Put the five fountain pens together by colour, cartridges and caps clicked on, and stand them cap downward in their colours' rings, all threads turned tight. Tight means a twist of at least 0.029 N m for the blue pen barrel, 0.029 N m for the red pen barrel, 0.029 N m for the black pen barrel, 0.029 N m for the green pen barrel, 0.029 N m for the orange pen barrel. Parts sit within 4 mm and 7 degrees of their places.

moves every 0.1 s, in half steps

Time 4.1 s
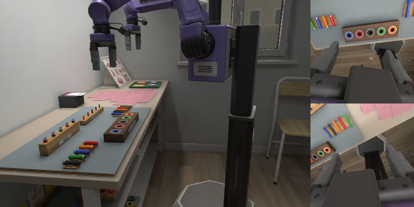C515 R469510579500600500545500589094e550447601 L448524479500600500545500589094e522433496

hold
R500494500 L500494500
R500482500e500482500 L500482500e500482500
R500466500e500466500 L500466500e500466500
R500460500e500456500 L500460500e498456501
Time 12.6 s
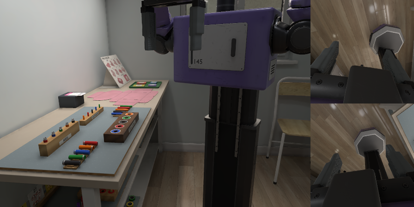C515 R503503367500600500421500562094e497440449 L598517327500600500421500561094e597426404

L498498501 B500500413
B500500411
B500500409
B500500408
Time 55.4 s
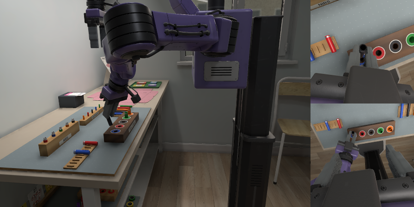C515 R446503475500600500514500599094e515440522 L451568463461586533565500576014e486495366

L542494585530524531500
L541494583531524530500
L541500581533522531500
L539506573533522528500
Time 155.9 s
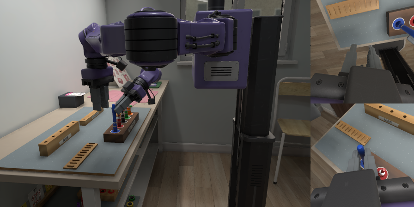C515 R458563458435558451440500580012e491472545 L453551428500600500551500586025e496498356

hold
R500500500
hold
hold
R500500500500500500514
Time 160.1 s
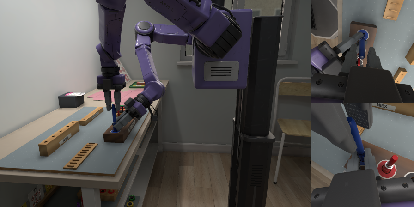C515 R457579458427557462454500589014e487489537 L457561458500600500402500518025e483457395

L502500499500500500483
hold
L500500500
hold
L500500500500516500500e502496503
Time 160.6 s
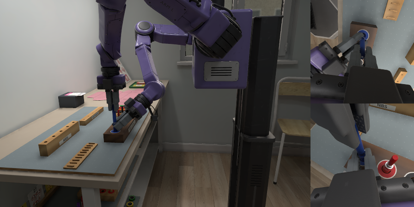C515 R457579458427557462454500589014e487489537 L457561458501600500402501518012e483457395

L500500500500558500500
L500500500501600502500
L500500500500628500500
L500500500502636499500e487542466
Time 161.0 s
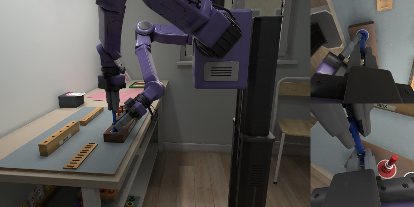C515 R457579458427557462454500589014e487489537 L457561458500600500419500559012e483459393

L500500500502638499500
L500500500502638499500e487550463
L500500500500638500500
L501500502500638500500e488550472
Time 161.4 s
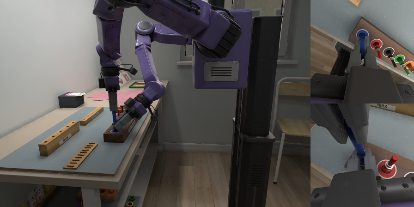C515 R457579458427558462454500589014e487488537 L457561458500600500485500599012e480467387

L500500500500640500500
L500500500500640500500e492548477
L500500500500640500500
L502500499500638500500e495542482
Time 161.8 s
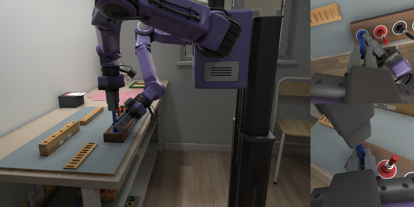C515 R457579458427558462454500589014e487489537 L457561458500600500561500579012e479474383

L502500499499638498500
L502500499499638498500e496540486
L500500500499640498500
L500500500500640500500e497540488
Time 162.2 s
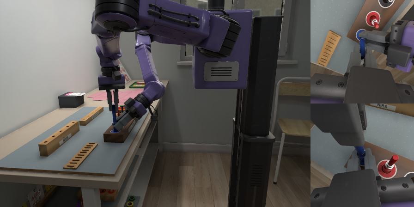C515 R457579458427558462454500589014e487489537 L457561458500600500599500512012e478481381

L500500500500640500500
L500500500500638500500e498540487
L500500500500638500500
L500500500500638500500
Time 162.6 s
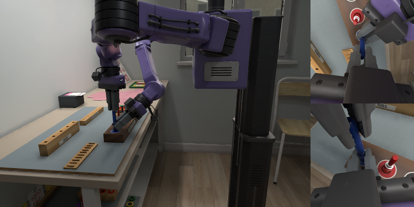C515 R457579458427558462454500589014e487488537 L457561458500600500578500437012e478487379

L500500500500640500500e500532493
L502500499500640500500
L502500499500640500500
L500500500500638500500e502532492
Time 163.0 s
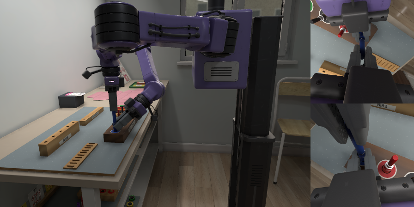C515 R457579458427558462454500589014e487489537 L457561458500600500509500400012e478492378

L500500500500638500500
L500502500499638498500e499534498
L500502500499640498500
L500500500500640500500e502532499
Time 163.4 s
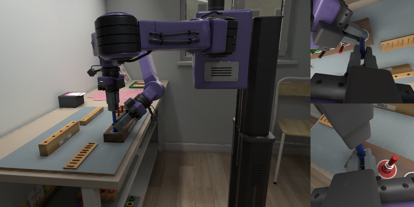C515 R457579458427558462454500589014e487489537 L457561458500600500435500424012e478497377

L500500500500640500500e504536495
L500500500500638500500e506544494
L502502499500638500500
L500502500500622500500
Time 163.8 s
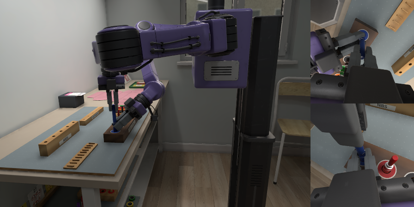C515 R457579458427557462454500589014e487488537 L457561458500600500400500494012e479503377

L500500500500582500500e501518502
L500500500
hold
hold
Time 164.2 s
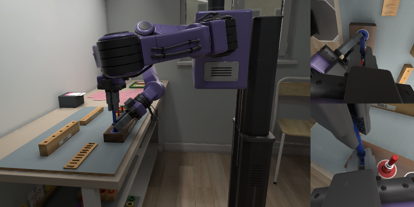C515 R457579458427557462454500589014e487489537 L457561458500600500404500530012e479505377

hold
L500500500500500500510
hold
hold
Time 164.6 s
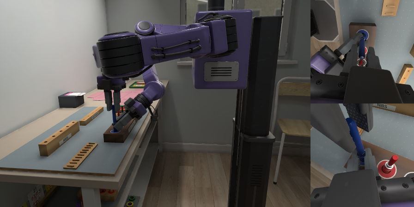C515 R457579458427557462454500589014e487489537 L457561458500600500404500530022e479505377

hold
L500500500500484500500
L500500500498442501500
L500500500498398501500e497480502
L501500502500368500500
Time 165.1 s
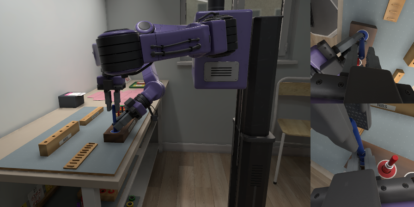C515 R457579458427557462454500589014e487489537 L457562458500600500400500505022e479503377

L501500502500358500500e497474502
L500500500500356500500
L502500499500358500500e499472498
L500498500500358500500
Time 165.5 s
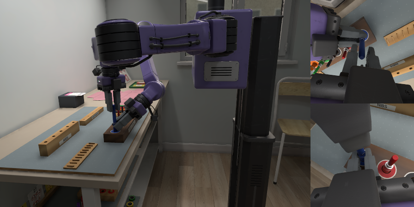C515 R457579458427557462454500589014e487489537 L457562458500600500428500430022e478499377

L500498500500358500500e498474504
L500498500500356500500
L500500500500356500500e499470503
L500500500500356500500
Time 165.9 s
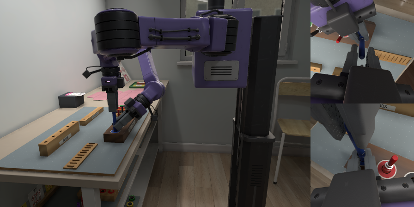C515 R457579458427557462454500589014e487488537 L457562458500600500502500400022e478494377

L500500500500358500500e498472508
L500498500500358500500
L500500500500358500500e500472507
L501500502500356500500
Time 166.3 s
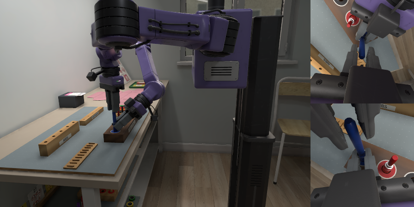C515 R457579458427557462454500589014e487489537 L457561458500600500575500433022e478488378

L503500501499356498500e499472510
L500498500499356498500
L500500500500358500500e501470509
L500500500500358500500
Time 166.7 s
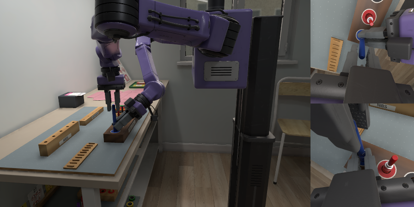C515 R457579458427557462454500589014e487489537 L457561458500600500600500510022e478483380

L500500500500358500500e503466512
L500498500500356500500
L500498500500374500500e503468512
L500498500500416500500
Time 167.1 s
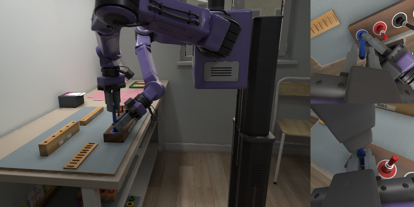C515 R457579458427557462454500589014e487489537 L457561458500600500562500579022e479476382

L502500499
hold
L500500500500498500485
hold
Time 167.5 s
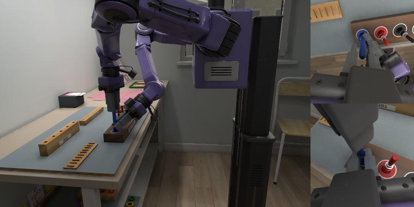C515 R457579458427557462454500589014e487489537 L457562458500600500547500588017e479475383

hold
hold
L500500500500518500500
L500500500500560500500e498518494
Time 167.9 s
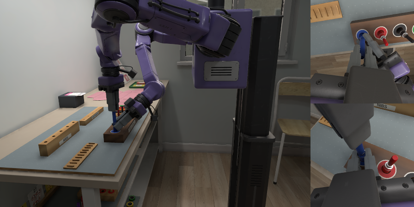C515 R457579458427557462454500589014e487488537 L457561458500600500548500588011e479475383

L500500500500602500500
L500500500500630500500e497536485
L500500500500640500500
L500500500500644500500e497540485
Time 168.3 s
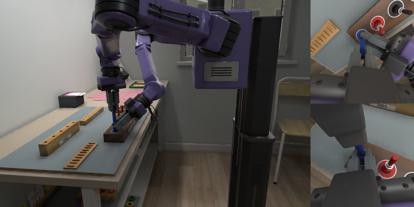C515 R457579458427558462454500589014e487489537 L457561458500600500591500542011e478480381

L500500500500644500500
L500500500500644500500e498542487
L500500500500642500500
L500500500500642500500e499538491
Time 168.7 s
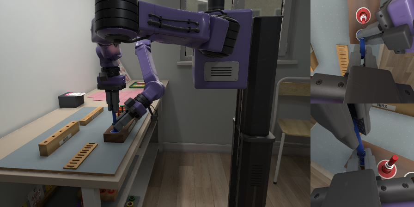C515 R457579458427557462454500589014e487489537 L457561458500600500592500461011e478487379

L500500500500642500500
L502500499500644500500e499534496
L502500499500644500500
L503500501500644500500e501536494
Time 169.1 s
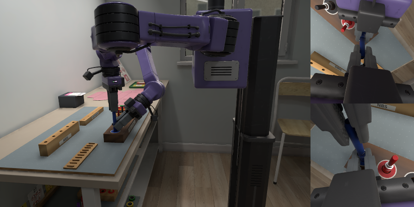C515 R457579458427557462454500589014e487488537 L457561458500600500534500406011e478492378

L500502500500642500500
L500500500499642498500
R500500500 L500500500499642498500e502530496
L500500500500642500500
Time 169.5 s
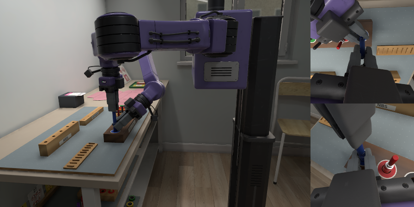C515 R457579458427557462454500589014e487489537 L457562458500600500455500411011e478497377

L502500499500644500500e504534495
L502500499500644500500
L500500500500644500500e503532498
L500500500500642500500
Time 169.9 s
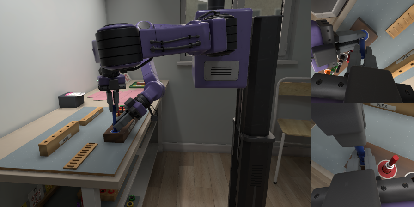C515 R457579458427557462454500589014e487489537 L458562458500600500404500473011e479502377

L500500500500626500500
L500500500500584500500e501518504
hold
hold
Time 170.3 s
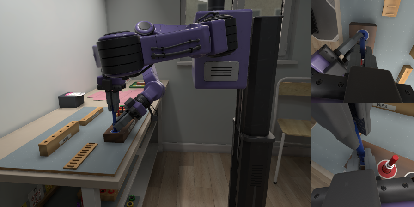C515 R457579458427557462454500589014e487489537 L458562458500600500404500529011e479505377

hold
hold
L500500500500500500510
hold
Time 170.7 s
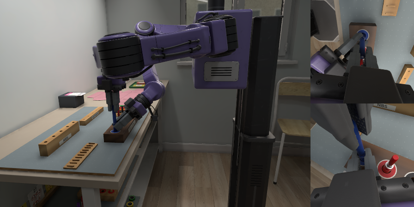C515 R457579458427557462454500589014e487489537 L458562458500600500404500530022e479506377

hold
hold
L500500500500482500500
L500500500498440501500
L500500500498398501500e497478499
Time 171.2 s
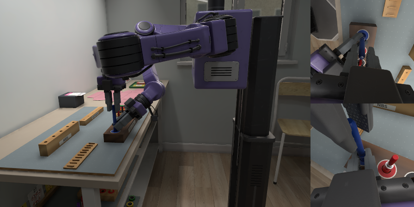C515 R457579458427557462454500589014e487489537 L457562458500600500402500520021e479505377

L500500500500370500500
L500498500500360500500e499478498
L500500500500356500500
L500500500500356500500
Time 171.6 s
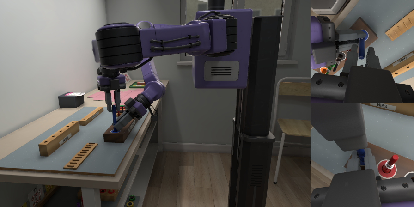C515 R457579458427557462454500589014e487489537 L457562458500600500415500447021e479501377

L500500500500356500500e497470502
L500500500500358500500
L500498500500358500500e497474507
L500498500500358500500
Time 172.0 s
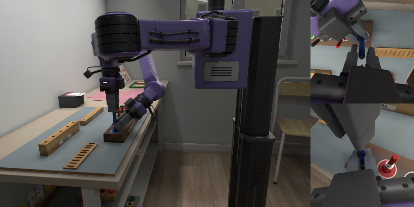C515 R457579458427557462454500589014e487489537 L457562458500600500482500402021e478495377

L500500500500356500500e499468506
L500500500500356500500e498470508
L502500499500356500500
L501498502500358500500e501470504
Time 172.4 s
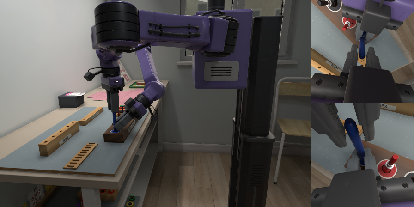C515 R457579458427557462454500589014e487489537 L457562458500600500560500420021e478490378

L503500501499358498500
L501500502499358498500e499470510
L500500500499356498500
L500500500500356500500e501470509
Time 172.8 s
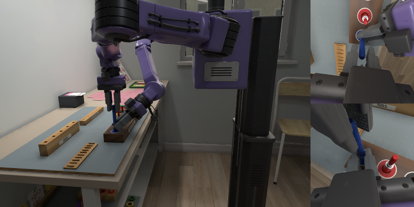C515 R457579458427557462454500589014e487489537 L458562458500600500599500489021e478485380

L500500500500356500500
L500498500500358500500e502468513
L500498500500358500500
L500498500500374500500e503468512
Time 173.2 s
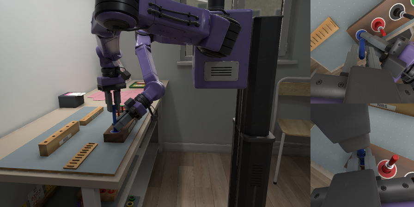C515 R457579458427557462454500589014e487489537 L458562458500600500575500566021e478479382

L500500500500416500500
hold
hold
L500500500500498500485
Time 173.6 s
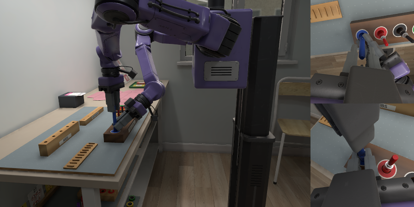C515 R457579458427557462454500589014e487489537 L458562458500600500547500588021e479476383

hold
hold
hold
L500500500500518500500
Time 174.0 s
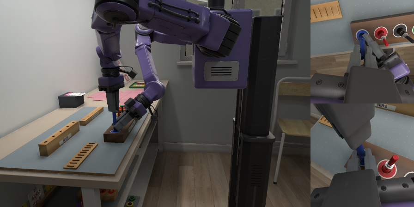C515 R457579458427557462454500589014e487489537 L458562458500600500546500589011e479476383

L500500500500560500500e498518494
L500500500500602500500
L500500500500630500500e497538485
L500500500500640500500
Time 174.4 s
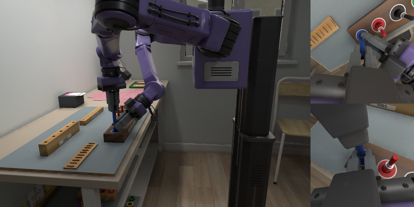C515 R457579458427557462454500589014e487489537 L457562458500600500586500551011e478479381

L500500500500644500500e497540488
L500500500500644500500
L500500500500644500500e498540489
L500500500500642500500
